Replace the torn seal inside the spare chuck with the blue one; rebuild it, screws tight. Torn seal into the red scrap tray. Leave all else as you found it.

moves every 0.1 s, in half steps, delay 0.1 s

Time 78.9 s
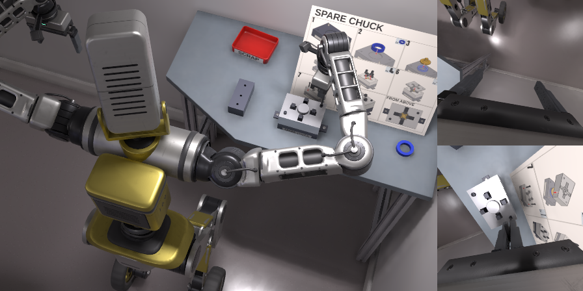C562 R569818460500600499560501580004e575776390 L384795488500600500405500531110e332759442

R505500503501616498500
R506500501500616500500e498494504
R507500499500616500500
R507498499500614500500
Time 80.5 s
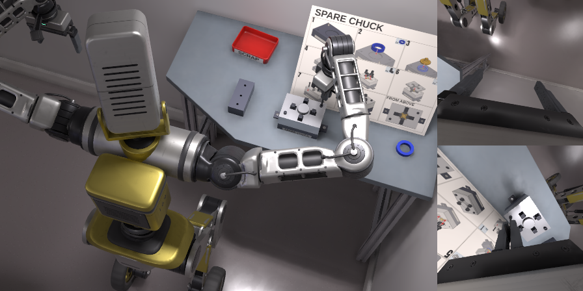C562 R572818458500600500424500435004e575775387 L383795488500600500405500531110e332759442

R500506500500496500500
R500506500500492500500
hold
hold
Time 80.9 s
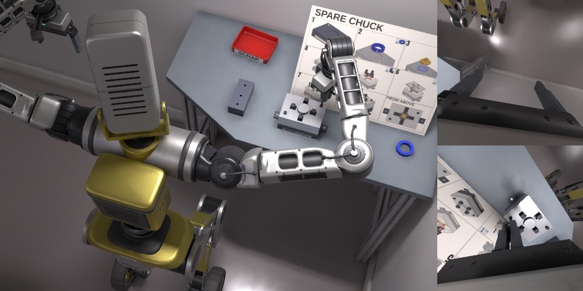C562 R572819458500600500426500433004e575775386 L384795488500600500405500531110e332759442

hold
R502500501500474500500
R501500503500444500500
R502500505500416500500e498492504
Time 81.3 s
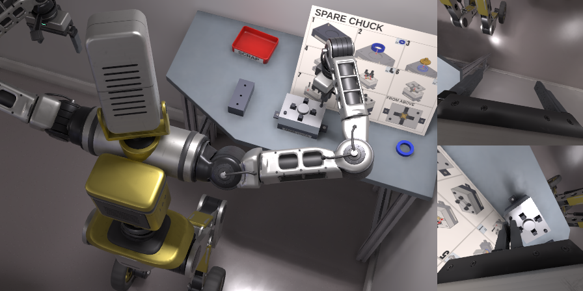C562 R572819458500600500436500423004e575775387 L383795488500600500405500531110e332759442

R502500505499396502500
R501500507499388502500
R499500506502384501500
R497500505502384501500
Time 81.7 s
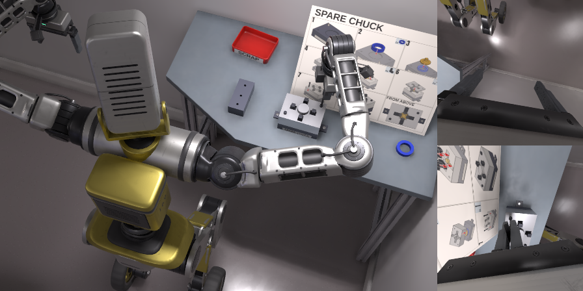C562 R572819460500600500521500402004e575775388 L384795488500600500405500531110e332759442

R496500507502384501500e499496506
R495500506500384500500e499494506
R494498503500384500500e500500504
R494498503501384503500
